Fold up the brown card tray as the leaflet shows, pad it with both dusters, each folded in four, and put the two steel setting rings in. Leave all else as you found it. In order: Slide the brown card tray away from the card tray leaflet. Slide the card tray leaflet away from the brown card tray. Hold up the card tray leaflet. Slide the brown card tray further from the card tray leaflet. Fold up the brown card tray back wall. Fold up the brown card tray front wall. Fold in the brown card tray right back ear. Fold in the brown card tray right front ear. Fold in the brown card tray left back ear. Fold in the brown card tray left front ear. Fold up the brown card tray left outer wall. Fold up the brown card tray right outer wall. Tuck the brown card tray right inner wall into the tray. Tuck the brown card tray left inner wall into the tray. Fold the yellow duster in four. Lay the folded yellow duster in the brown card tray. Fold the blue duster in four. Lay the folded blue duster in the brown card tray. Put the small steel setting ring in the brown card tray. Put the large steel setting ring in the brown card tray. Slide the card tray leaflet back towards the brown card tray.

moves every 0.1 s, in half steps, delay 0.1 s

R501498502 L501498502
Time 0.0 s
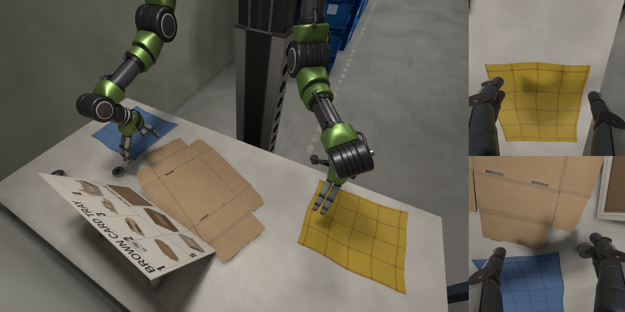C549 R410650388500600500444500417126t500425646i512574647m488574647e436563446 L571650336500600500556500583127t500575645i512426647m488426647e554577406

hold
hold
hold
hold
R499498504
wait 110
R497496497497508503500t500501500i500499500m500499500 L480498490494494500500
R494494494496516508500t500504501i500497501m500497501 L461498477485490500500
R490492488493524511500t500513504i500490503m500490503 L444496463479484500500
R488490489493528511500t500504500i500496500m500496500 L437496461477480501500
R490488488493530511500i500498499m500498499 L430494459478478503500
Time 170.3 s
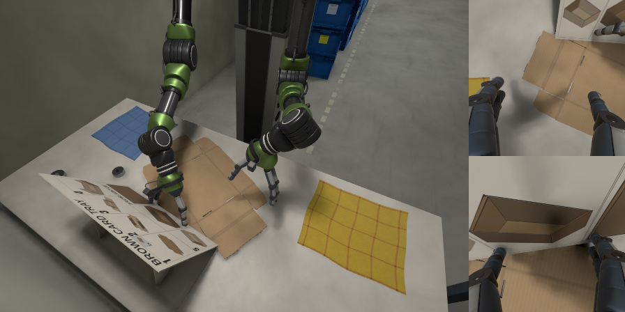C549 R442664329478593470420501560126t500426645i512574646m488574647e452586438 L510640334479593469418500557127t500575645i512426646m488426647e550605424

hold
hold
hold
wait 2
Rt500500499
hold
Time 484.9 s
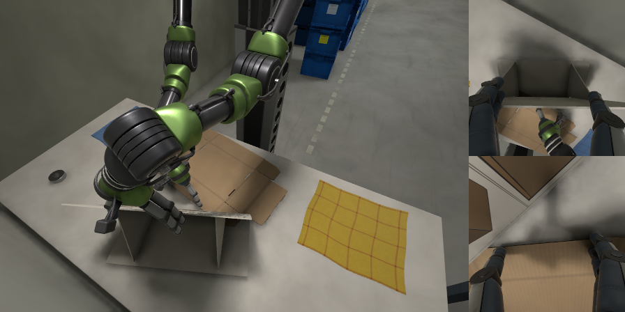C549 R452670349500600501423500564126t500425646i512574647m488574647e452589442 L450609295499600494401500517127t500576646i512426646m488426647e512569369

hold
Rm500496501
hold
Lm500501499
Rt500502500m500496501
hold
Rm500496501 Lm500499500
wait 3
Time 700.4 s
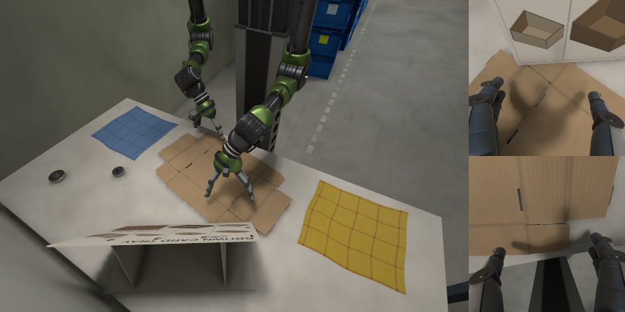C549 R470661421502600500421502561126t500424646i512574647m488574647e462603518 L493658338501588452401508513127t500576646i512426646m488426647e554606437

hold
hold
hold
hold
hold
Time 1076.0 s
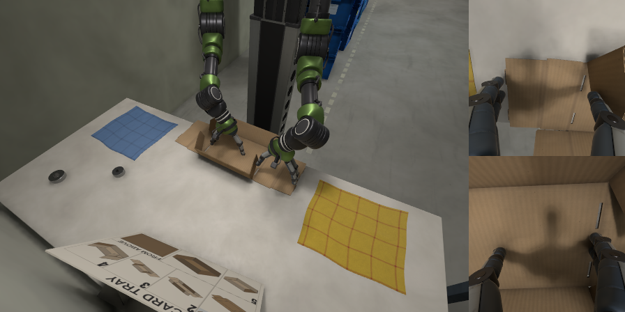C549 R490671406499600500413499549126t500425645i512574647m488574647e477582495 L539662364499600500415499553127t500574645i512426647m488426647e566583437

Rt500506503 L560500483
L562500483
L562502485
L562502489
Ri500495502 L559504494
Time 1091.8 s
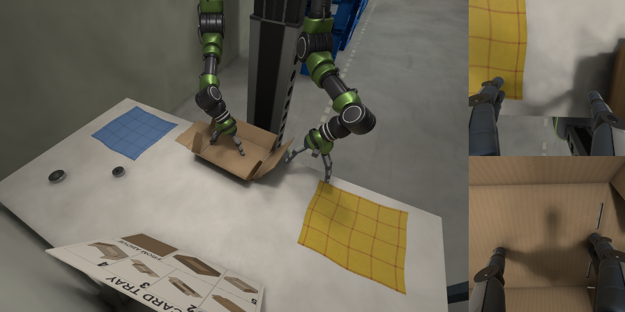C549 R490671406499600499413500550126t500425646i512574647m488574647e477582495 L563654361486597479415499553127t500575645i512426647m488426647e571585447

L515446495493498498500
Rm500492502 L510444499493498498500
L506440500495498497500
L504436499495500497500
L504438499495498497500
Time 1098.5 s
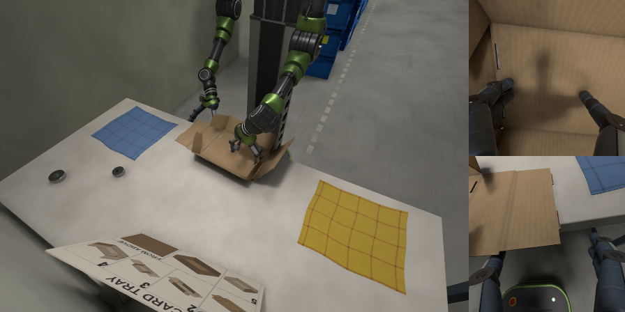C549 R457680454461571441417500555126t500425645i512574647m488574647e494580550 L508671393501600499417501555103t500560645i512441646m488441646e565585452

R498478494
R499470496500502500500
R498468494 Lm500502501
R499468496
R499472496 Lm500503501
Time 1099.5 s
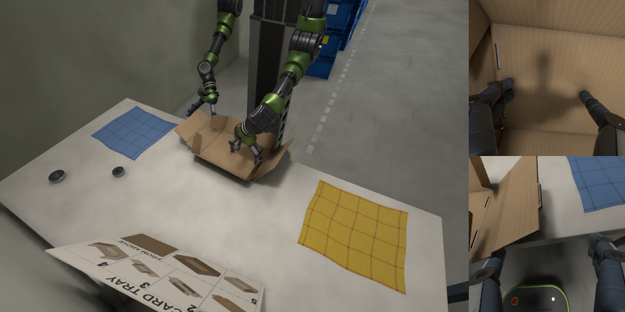C549 R457670453460571442417500556126t500425646i512574647m488574647e496578556 L508671393500600499416501554102t500560646i512441647m488441646e565586452

R504478492
R505476490
R507476489501500497500 Lt500498500m500504501
R510476486
R510478484505500494500
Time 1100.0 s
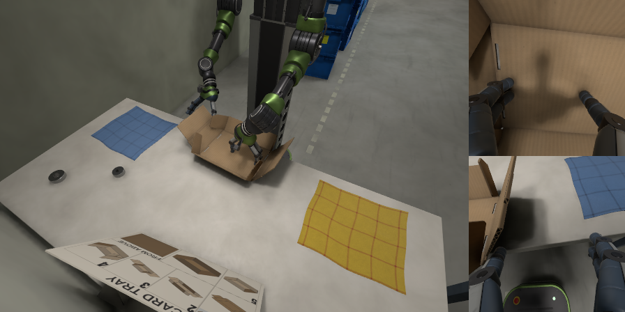C549 R458665451461571442417500555126t500426646i512574647m488574647e495577558 L508671393500600499416501554102t500560645i512441647m488441646e565586452

R509482481508498491500
R505484477509498489500t500498499
R505486475510496486500 Lt500497501
R504486472512496484500
R500488468515496483500 Lm500505501
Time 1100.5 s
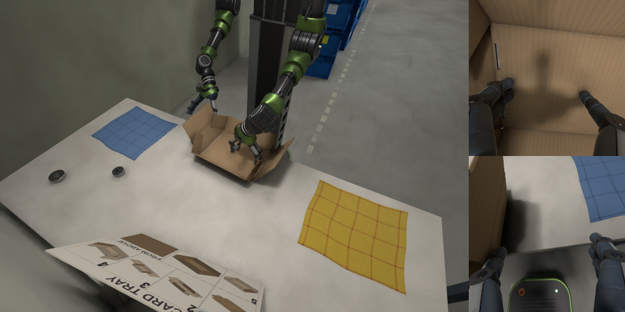C549 R460662447468578446416503554126t500426646i512574647m488574647e493578556 L508671393500600499416501554102t500560645i512441647m488441646e565586452

R500492466517498482500
R497494463519498481500t500497499
R495496464521498479500
R492496461522498478500t500496499
R492498461524498478500t500496498
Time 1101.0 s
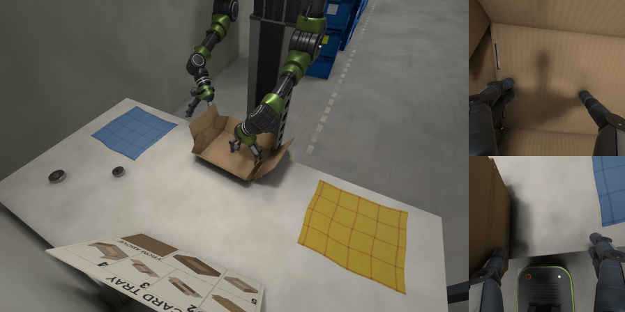C549 R459661440481588457415507553126t500426646i512574647m488574647e490582546 L508671393500600499416501554102t500560645i512441647m488441646e565586452

R490498461524498478500 Lm500506501
R491498465522498478500t500496498
R490498469521500481500
R491498471519500481500
R491498471519500481500t500496498 Lt500496501
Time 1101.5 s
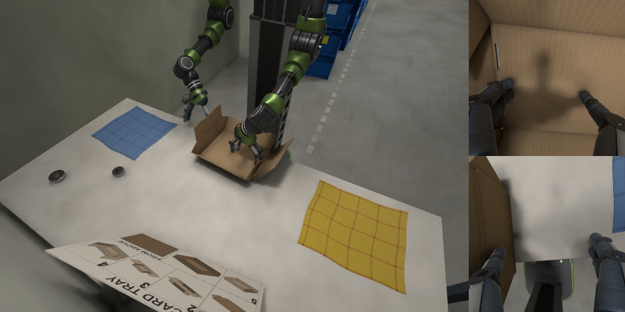C549 R457660434495596473416511553126t500425646i512574647m488574647e483585532 L508671393500600499416501554102t500560645i512441647m488441646e565586452

R492498473517500482500
R490498476518500484500
R495498485513500488500 Lm500507501
hold
hold
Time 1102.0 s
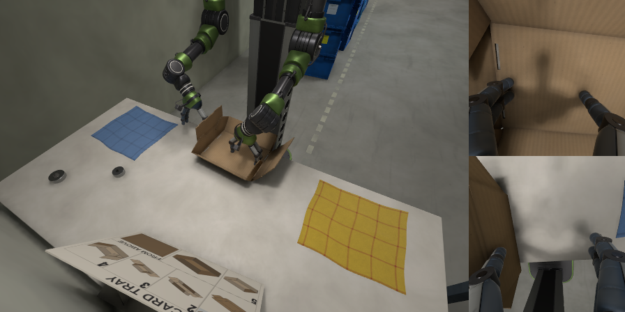C549 R456660430506599484417514554126t500425646i512574647m488574647e478586522 L508671393500600499416501554102t500560645i512441647m488441646e565586452

Li500502500
Rt500495498
R503502497t500499499i500499500m500499500
R503502495499500496500t500505502i500496502m500496502
R504500492499500490500t500512504i500491503m500491503 Li500502501m500507502
R504500492500500487500t500520505i500484504m500484504 Lt500495501
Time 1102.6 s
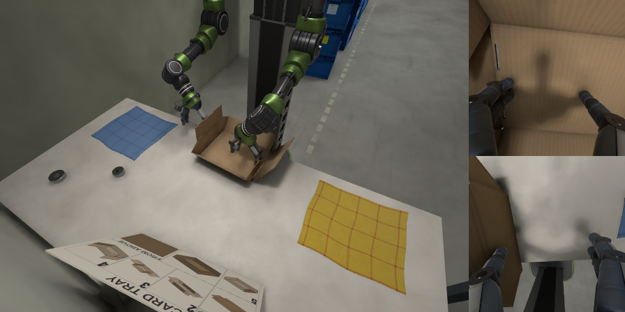C549 R456660430507598484417515554125t500429647i512571648m488571648e478586521 L508671393500600499416501554102t500560645i512441646m488441646e565586452

R506498492501500485500t500520504i500484504m500484504
R506498492501500485500t500517501i500485502m500486502
R506496492500498485500
R506496492500498487500t500508499i500493500m500493500
R506494492500500487500t500505498i500495499m500495499
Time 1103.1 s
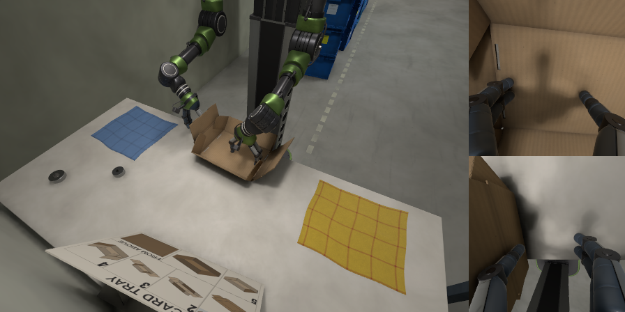C549 R457659428519597484419524553077t500456651i512550652m488551652e475586517 L508671393501600499416501554102t500560645i512441647m488441646e565586452

R506494492498500488500t500505498i500494499m500494499
R506494494496500487500t500504498i500495498m500495498 Lm500508502
R509492495494500487500t500507496i500492497m500492497
R509490495492500488500m500493497
R510488493493500490500t500498498i500500498m500499498
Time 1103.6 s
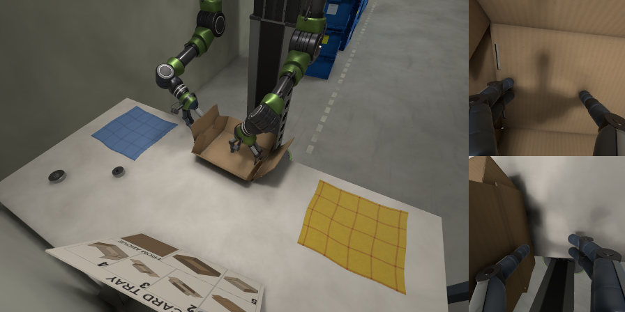C549 R459658427528594481422534553056t500467646i512539648m488539648e474586516 L508671393501600499416501554102t500560645i512441647m488441647e565586452

R510490493493500490500i500500498m500499498
R512488492493500492500t500486500i500508499m500508499
R512490492495500491500t500494499i500501499m500501499 Lt500494501
R514490491495500491500t500487499i500508500m500509500
R513490489495500491500t500491499i500503500m500503500
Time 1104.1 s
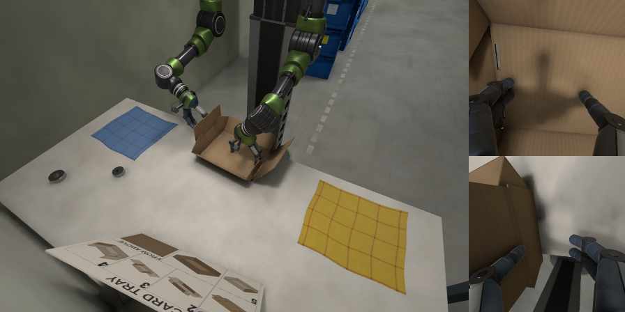C549 R461655425535591477425542551069t500457646i512543647m488543647e474586516 L508671393501600499416501554102t500560645i512441647m488441647e565586452

R515490489493500492500t500490499i500503500m500503500
R515490489494500494500t500498500 Li500503501
R517492488494500494500t500506500i500497500m500497500
R519492488496500493500t500513500i500492500m500492500
R519492486496500493500t500520498i500485499m500485499 Lm500509501
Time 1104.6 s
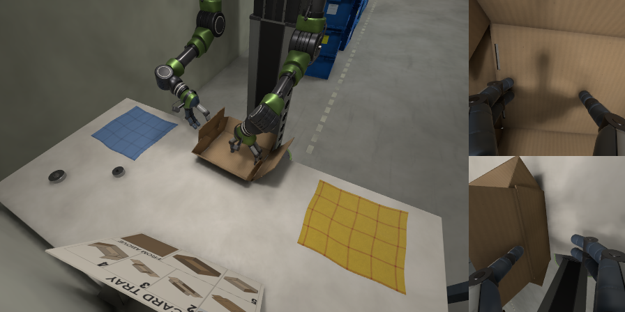C549 R464653423539588473427548549071t500457645i512545647m488545647e474586515 L508671393501600499416501554102t500560645i512441647m488441647e565586452

R519494486496500495500t500521496i500482498m500482498
R519496486496500495500t500494501i500501500m500501500
R519498488496500495500i500504501m500504501
R517498488496500493500t500483503i500506501m500506501 Li500503500
R517498488i500499500m500499500
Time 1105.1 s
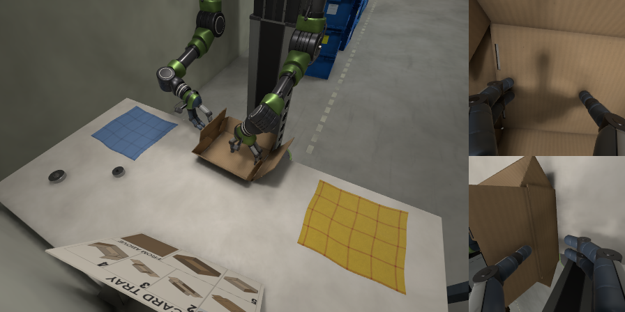C549 R468652421544585470430553547055t500464645i512536647m488536647e474586515 L508671393501600499416501555102t500560645i512441647m488441646e565586452

R517500488496500495500
R515502489496500495500m500499500
R512502492 Lm500509502
Rt500497501
hold
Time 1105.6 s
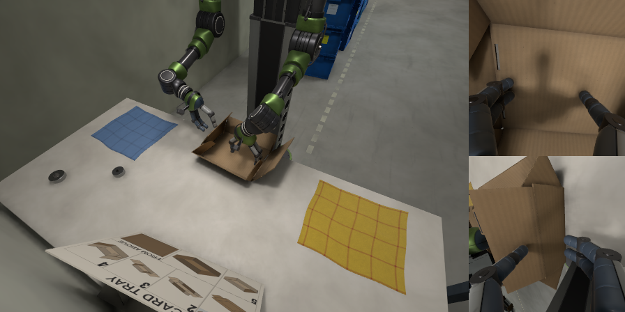C549 R471652419547583468431556546056t500462646i512535647m488535647e474585514 L508671393501600499416501555102t500560645i512441646m488441646e565586452

Rt500498501
R502502499t500499500 Li500504501
Rt500502500i500498500m500498500
Rt500505498i500496499m500496499
R500502500t500512497i500491498m500491498
R498502501500500500500t500520495i500485497m500485497 Lt500493501
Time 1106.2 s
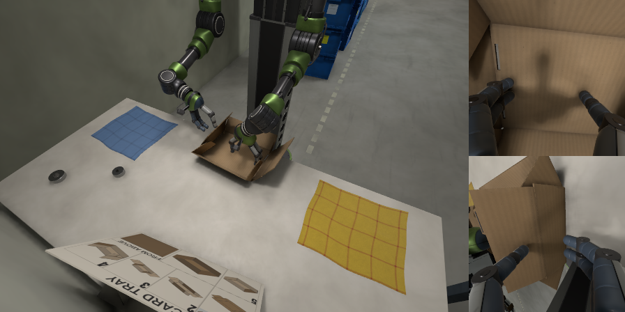C549 R471652419547583468431556546050t500465645i512532646m488532646e474585514 L508671393501600499416501555102t500560645i512441646m488441646e565586452

R498504501t500519495i500485497m500485497
R500504500499500498500t500494503i500504502m500504502
Ri500508503m500508503 Lt500493502
R500502500499500498500t500483505m500508502
R500504500497500499500t500489503i500502500m500501500 Li500504502
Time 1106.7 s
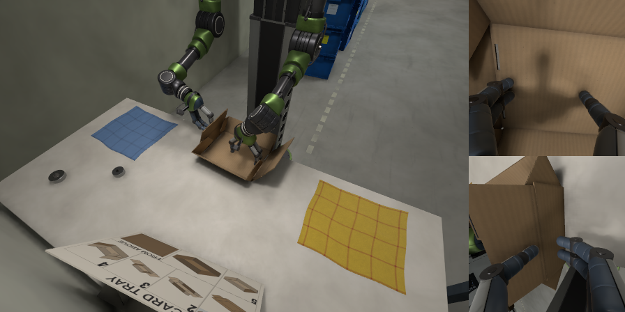C549 R470653419548582468432557546035t500475645i512527647m488527647e473585514 L508671393501600499416501555102t500560645i512441646m488441646e565586452

R502506499t500491502
R502506499497500499500
R502504499499500498500t500495501 Li500504501m500509502
hold
Rt500497500 Lt500496501i500502501m500505501
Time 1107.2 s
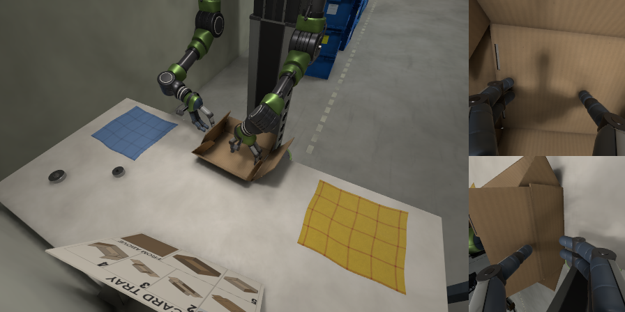C549 R470653419549581467433559545042t500468647i512527646m488527646e473585513 L508671393500600499416501555101t500559646i512441647m488442647e565586452

Rt500498500 Lt500494501i500504501
Rt500499500 Lt500490501i500507501m500508501
R503500497t500498500i500501500m500501500
R507496496501500502500 L505518503
R508492493i500502500m500502500 Lt500492501i500506501m500507501
R510488493503500503500m500502500 Lt500494501i500505501m500505501
R512490492t500495499i500503500m500503500 Lt500496500i500504500m500504500
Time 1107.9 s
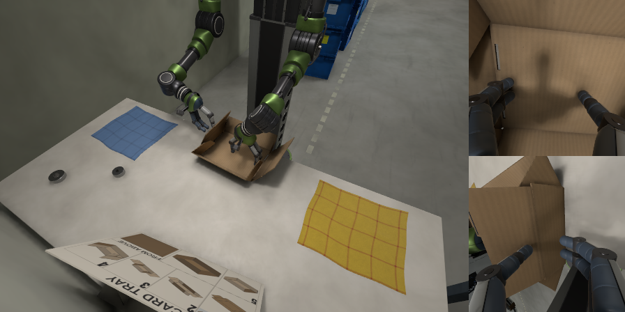C549 R471653419548581467433559545042t500469646i512529646m488529646e473585514 L508671393500600499416501555100t500558646i512441647m488442647e565586452

R514494491 Lt500498500i500503500m500503500
R514496491501500502500t500492500i500503500m500503500 Lm500502500
R514498491501500504500 Lt500499501i500502501
R514500491t500492501i500503500m500503500 Lm500501501
R512502492503500503500 Lt500500501
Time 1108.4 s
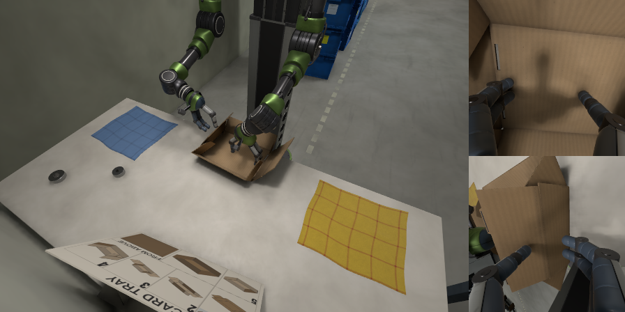C549 R473651417547582468432557546050t500466645i512532646m488532646e474586514 L508671393500600499416501555100t500558645i512441646m488442646e565586452

R510502493503500503500t500494500 Li500501500
R508504493
R506506494503500503500t500495500i500502500m500502500 Lm500500501
R507510496503500503500t500496501
R505510496m500501500
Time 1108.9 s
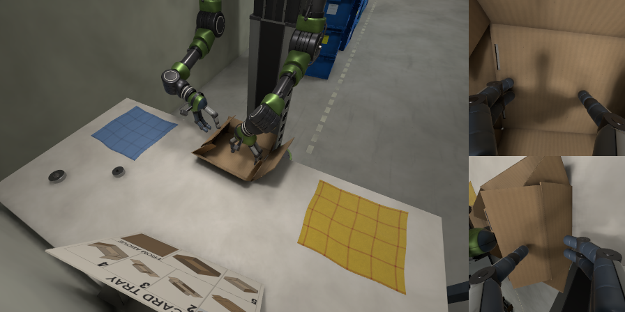C549 R474652416545584470431555547056t500462645i512535646m488534646e474585513 L508671393500600500416500555100t500558646i512441646m488442646e565586452

R503508497501500504500
Rt500499501
hold
Rt500501500
Rt500502500
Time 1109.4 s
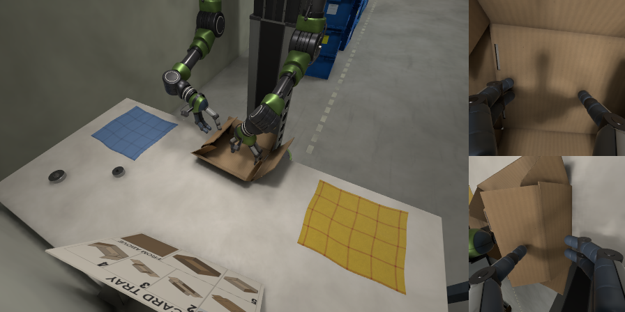C549 R475653416544584470430554547059t500459646i512535646m488535646e474585513 L508671393500600500416500555100t500558646i512441646m488442646e565586452

Rt500503500
Rt500504500
R502504499t500504500
Rt500504500
R501504502t500504500
